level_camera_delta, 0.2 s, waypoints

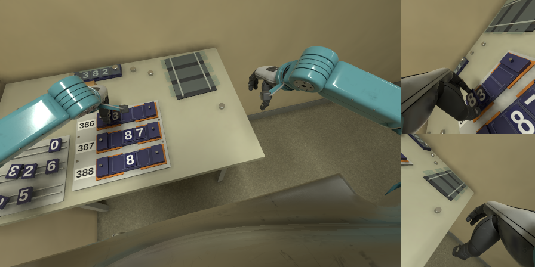R 181 458 381, 0 100 0, -26 0 97, 66, tips 15 6 125, 21 87 125, 4 87 125. L -300 489 338, -17 98 -4, 26 1 -97, 26, tips 15 -18 124, 15 -74 126, 6 -43 71. Base. Camera 556, 0 88 47, 100 0 0

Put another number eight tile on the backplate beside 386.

R500500500499500501501t500500500i500501500m500500500 L542516526500501500496t500497500i501503499m500500500 B500500500
